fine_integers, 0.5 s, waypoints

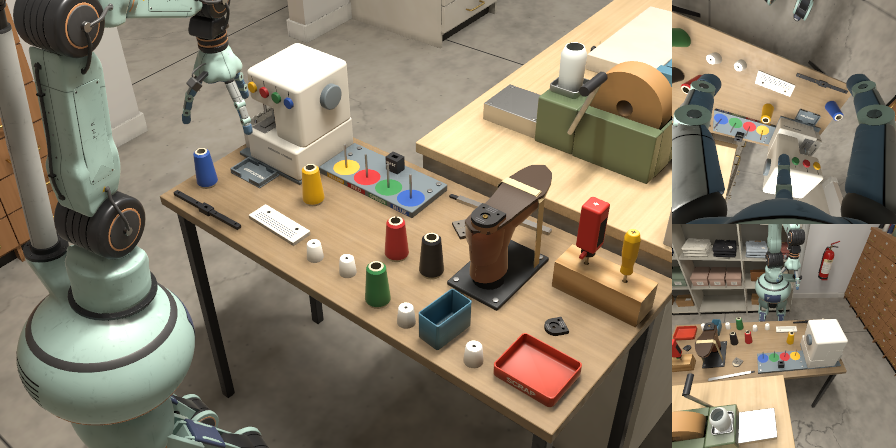R 323 120 1160, 0 0 -100, 0 100 0, 142, tips 0 -82 147, 71 41 147, -71 41 147. Base. Camera -326 -1196 2025, 44 64 -63, 79 -61 -7
32309,12032,115954,2,31402,-19,14210,0,-8182,14668,7073,4075,14674,-7071,4075,14675,0,0,0

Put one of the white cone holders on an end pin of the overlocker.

32367,12096,115924,7,31416,1,14210,0,-8181,14669,7071,4074,14675,-7071,4075,14675,7221,-997,1665
